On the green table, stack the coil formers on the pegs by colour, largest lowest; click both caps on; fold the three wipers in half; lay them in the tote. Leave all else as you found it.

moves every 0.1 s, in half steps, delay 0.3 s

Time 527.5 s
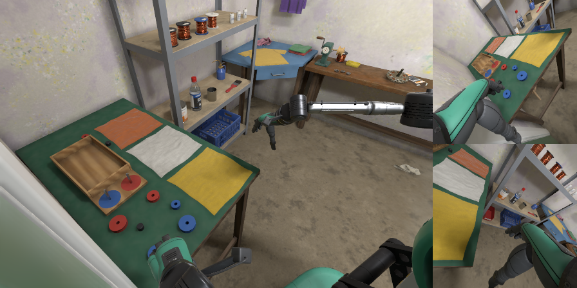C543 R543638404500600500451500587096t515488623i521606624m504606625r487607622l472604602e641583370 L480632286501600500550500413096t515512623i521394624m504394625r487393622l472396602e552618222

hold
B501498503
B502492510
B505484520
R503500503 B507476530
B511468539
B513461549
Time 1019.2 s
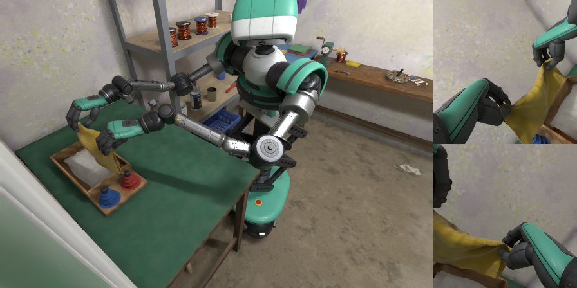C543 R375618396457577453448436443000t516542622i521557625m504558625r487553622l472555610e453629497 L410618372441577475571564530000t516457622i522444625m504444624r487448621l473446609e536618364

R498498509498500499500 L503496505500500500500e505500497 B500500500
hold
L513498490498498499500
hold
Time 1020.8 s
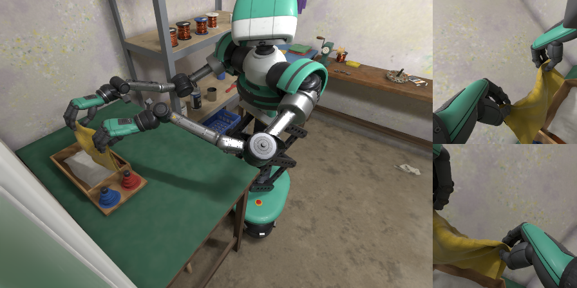C543 R372619398457577452448436444000t516542622i521557625m504558625r487553622l472555610e453630496 L406619375440576475571565529000t516457622i522444625m504444624r487448621l473446609e532618368

Re507508488
Re518518476
Re524522465
Re525520464
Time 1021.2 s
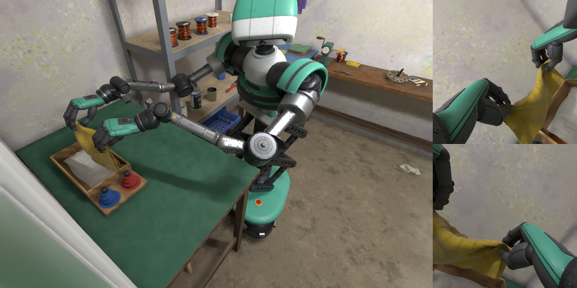C543 R372619398457577452448436444000t516542622i521557625m504558625r487553622l472555610e453630496 L406619375440576475571565529000t516457622i522444625m504444624r487448621l473446609e532618368

Re521514471
R502500501
hold
hold
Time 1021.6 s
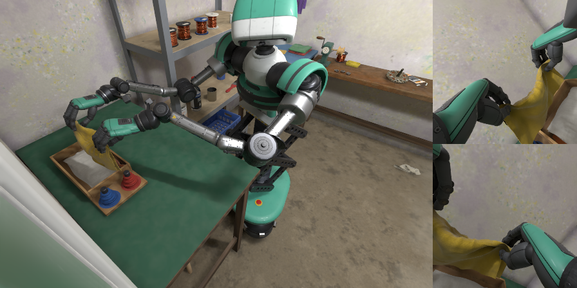C543 R372619398457577452448436444000t516542622i521557625m504558625r487553622l472555610e457634490 L406619375440576475571565529000t516457622i522444625m504444624r487448621l473446609e532618368

hold
hold
R494498495500502500500 L494498495
R486498491499504502500e491486498 L489498488502502501500
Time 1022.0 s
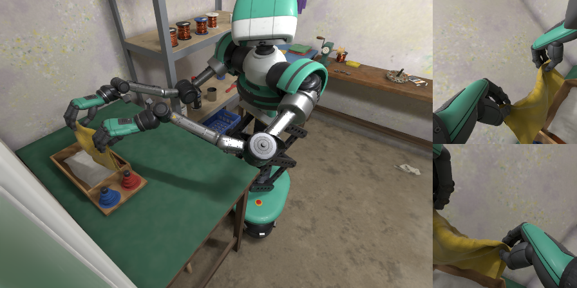C543 R372619398457577452448436444000t516542622i521557625m504558625r487553622l472555610e459635489 L406619375440576475571565529000t516457622i522444625m504444624r487448621l473446609e532618368

R477498484497506503500e486476499 L480498481500506503500
R470498483499506504500e483470496 L476498475499508504500
R473498483497506503500e486472491 L477498478499506504500
R480498489497504503500e491478495 L483498483
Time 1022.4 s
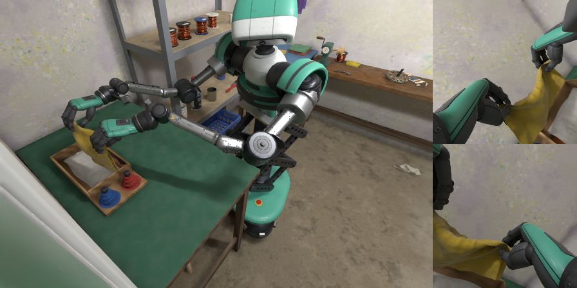C543 R370619397456576453447435445000t516542622i521557625m504558625r487553622l472555610e458633488 L404619373440576476571565529000t516457622i522444625m504444624r487448621l473446609e531618368

R491496495e496488499 L491498492499502502500
R497496500
L503500500
L501498498
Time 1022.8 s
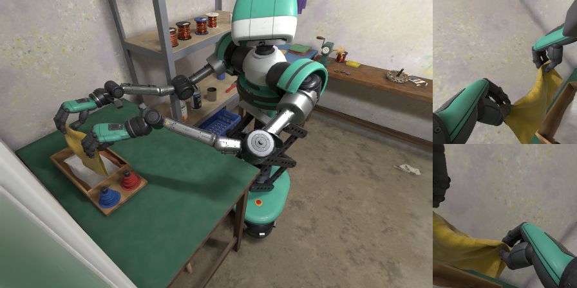C543 R365619393453574453447433448000t516542622i521557625m504558625r487553622l472555610e455628487 L400619369438575478570566526000t516457622i522444625m504444624r487448621l473446609e530616369

R501498498
hold
hold
hold
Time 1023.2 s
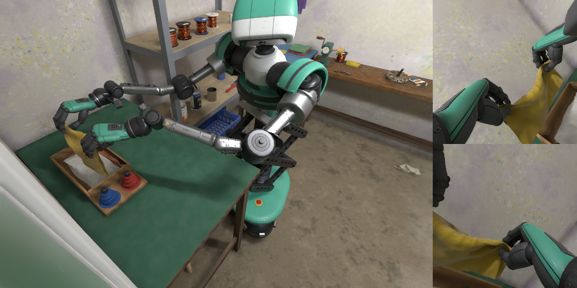C543 R365619393452574453447433448000t516542622i521557625m504558625r487553622l472555610e455627487 L400619369437575478570567525000t516457622i522444625m504444624r487448621l473446609e530616369

hold
R500496500 L502496501
Re496508499 Le498506496
R502496501e491518498 Le496512492
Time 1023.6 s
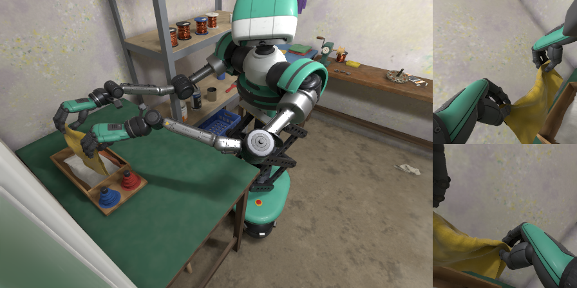C543 R365618393452574453447433448000t516542622i521557625m504558625r487553622l472555610e455627487 L400618369437574478570567525000t516457622i522444625m504444624r487448621l473446609e530616369

Re488530498 L500500500e492520488
R498494499e485532496 Le490522487
Re482536493 L500496500e490528484
Re481540492 Le488532483
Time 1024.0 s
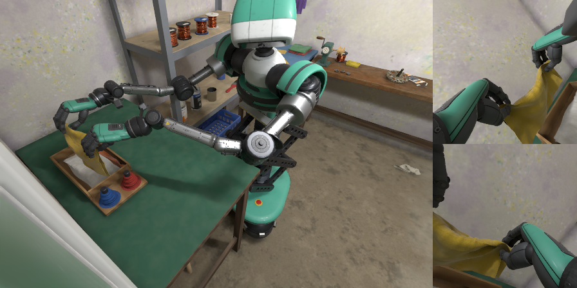C543 R365618394452574453447433448000t516542622i521557625m504558625r487553622l472555610e455629487 L400619369437575478570567525000t516457622i522444625m504444624r487448621l473446609e529618368

Re478542492 Le486532483
Re478540492 Le486532483
R500496500e479536491 L502496501e486530486
Re484532492 Le486528489
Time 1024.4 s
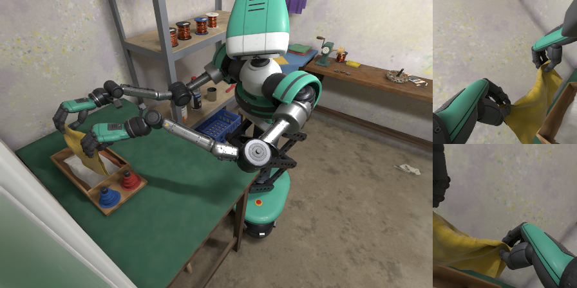C543 R365618393452574453447433448000t516542622i521557625m504558625r487553622l472555610e451636485 L400618369437575478570567525000t516457622i522444625m504444624r487448621l473446609e527623365

R502498501e485526493 L502498501e489524491
R502500501e488520495 Le491518492
Re494512498 L500502500
L500500500
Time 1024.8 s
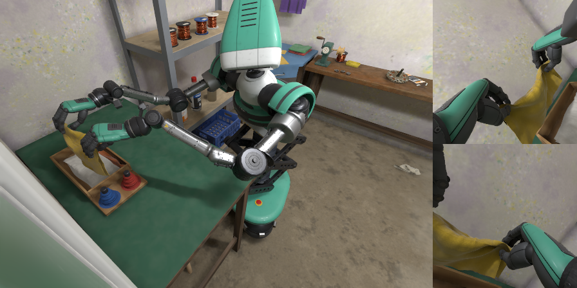C543 R365618393452574453447433448000t516542622i521557625m504558625r487553622l472555610e447644484 L400618369437575478570567525000t516457622i522444625m504444624r487448621l473446609e524630362

hold
hold
hold
hold
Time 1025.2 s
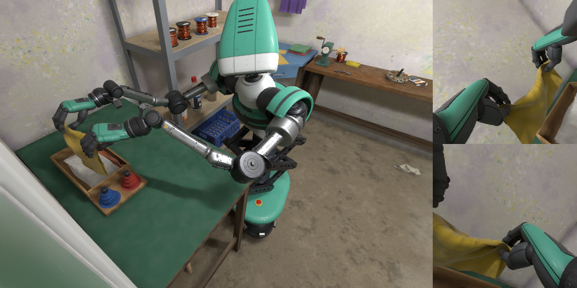C543 R365618393452574453447433448000t516542622i521557625m504558625r487553622l472555610e445646483 L400618369437574478570567525000t516457622i522444625m504444624r487448621l473446609e523632361

hold
hold
hold
hold
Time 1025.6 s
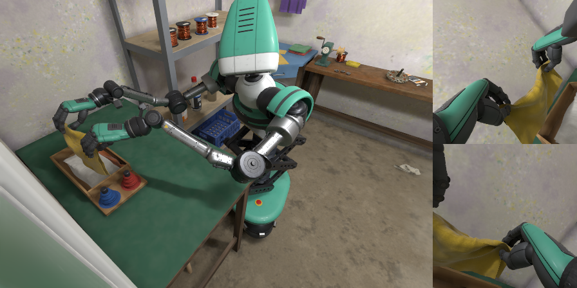C543 R365618393452574453447433448000t516542622i521557625m504558625r487553622l472555610e445646483 L400618369437575478570567525000t516457622i522444625m504444624r487448621l473446609e523632361

hold
hold
hold
hold
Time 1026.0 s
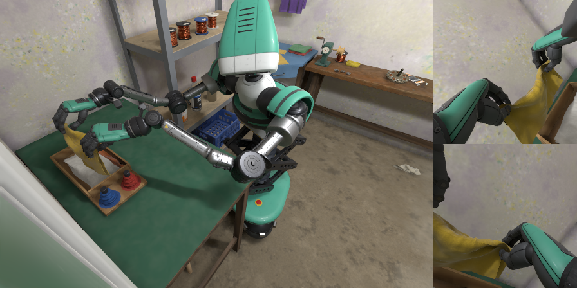C543 R365618393452574453447433448000t516542622i521557625m504558625r487553622l472555610e445646483 L400618369437574478570567525000t516457622i522444625m504444624r487448621l473446609e523632361

R492502504 L492502504
R482504506500502500500 L484504507
R470508511 L473506511
R463510513500502500500 L466508513500502500500
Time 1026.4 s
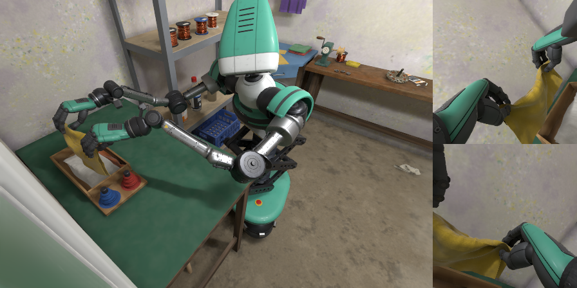C543 R365618393452574453447433448000t516542622i521557625m504558625r487553622l472555610e445646483 L400618369437575478570567525000t516457622i522444625m504444624r487448621l473446609e523632361

R457512514500502500500 L462508515
R457510514 L460508517
R462516515500502500500 L462510515502502501500
R464520515 L464514515
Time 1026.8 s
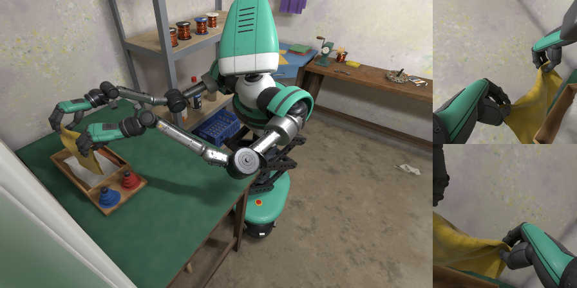C543 R358620395452575454446433448000t516542622i521557625m504558625r487553622l472555610e445645483 L393620371437575478571567524000t516457622i522444625m504444624r487448621l473446609e519631365

R467528514500502500500 L470520514
R470530514 L472526515499502502500
R473532514499502502500 L472530515
R473532514 L474528515
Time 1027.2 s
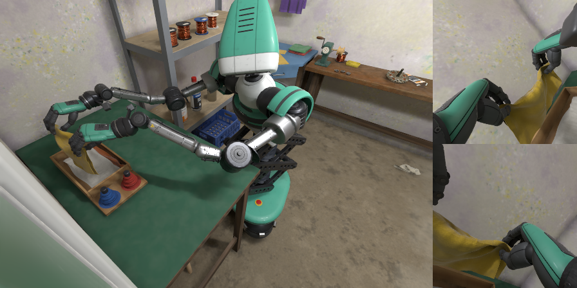C543 R350624398452575454446433449000t516542622i521557625m504558625r487553622l472555610e443641483 L386623375437575479571566524000t516457622i522444625m504444624r487448621l473446609e513630371

R477528512500502500500 L479522513
R484518510 L484516510500502500500
R493508505500502500500 L493508505
L499502502
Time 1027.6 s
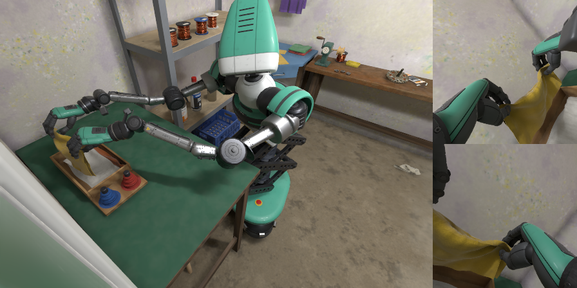C543 R344631401451574455446433450000t516542622i521557625m504558625r487553622l472555610e443641484 L380628378436574480571567523000t516457622i522444625m504444624r487448621l473446609e510631376

hold
hold
hold
hold
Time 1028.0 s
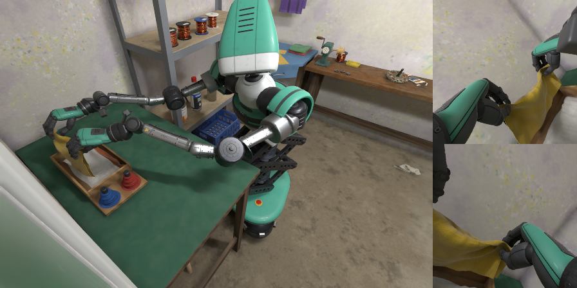C543 R343633402451574455445433450000t516542622i521557625m504558625r487553622l472555610e443641484 L378630379436574480571567522000t516457622i522444625m504444624r487448621l473446609e508631378

hold
hold
Re506506487
Re512508476
Re513508472
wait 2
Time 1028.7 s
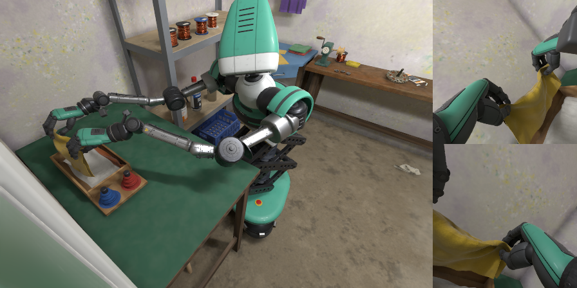C543 R343632402451574455445433450000t516542622i521557625m504558625r487553622l472555610e443641483 L378630379436574480571567522000t516457622i522444625m504444624r487448621l473446609e508631378

hold
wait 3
R500504497 L500504497
R498512496 L496510492
R496520492 L492516488499500502500
